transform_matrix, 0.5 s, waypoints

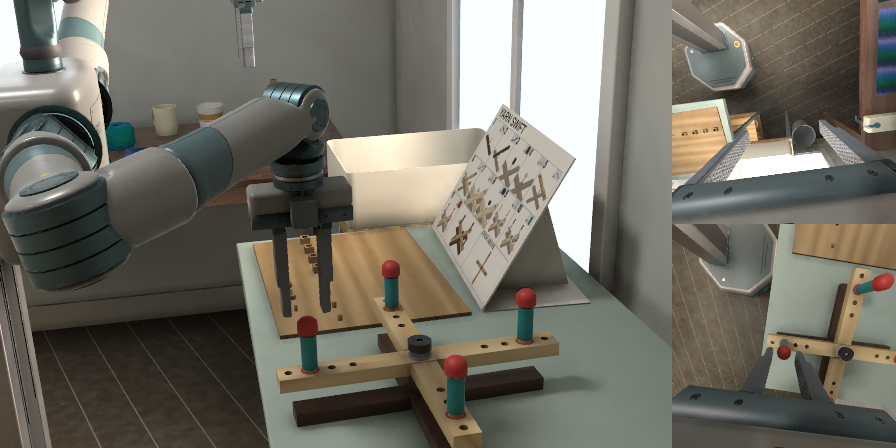R 402 -443 174, 0 0 -100, 100 1 0, 41. L 424 541 345, 0 0 -100, 0 100 0, 128. Base. Camera 267 -1494 673, 16 93 -34, 98 -18 -4
right matrix: -0.007 1.000 0.002 0.402 1.000 0.007 -0.002 -0.443 -0.002 0.002 -1.000 0.174; gripper: 0.041
left matrix: -1.000 -0.001 -0.002 0.424 -0.001 1.000 -0.001 0.541 0.002 -0.001 -1.000 0.345; gripper: 0.128
base: 0.000 0.000 0.000

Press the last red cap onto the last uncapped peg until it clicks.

right matrix: -0.006 1.000 0.003 0.402 1.000 0.006 -0.001 -0.444 -0.001 0.003 -1.000 0.281; gripper: 0.122
left matrix: -1.000 -0.001 -0.001 0.424 -0.001 1.000 -0.001 0.541 0.001 -0.001 -1.000 0.345
